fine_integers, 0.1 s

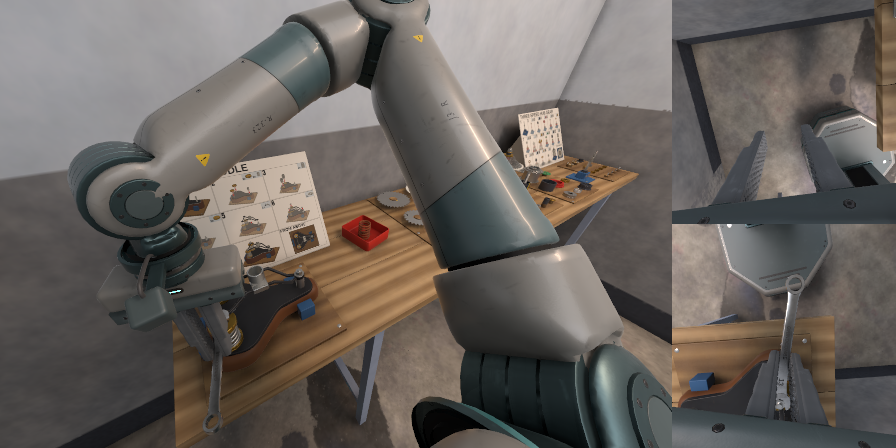R 382 -33 135, 0 -1 -100, 36 93 -1, 13. L 543 278 184, 0 0 -100, -14 -99 0, 44. Base. Head -38 35. Camera 124 -54 487, 64 -51 -57, -62 -79 0
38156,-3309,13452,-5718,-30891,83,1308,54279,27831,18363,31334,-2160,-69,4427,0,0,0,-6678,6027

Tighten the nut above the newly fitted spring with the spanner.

38382,-3093,13580,-6464,-30774,-28,0,54282,27843,18354,31341,-2161,-55,4427,0,21,5,-6667,6027
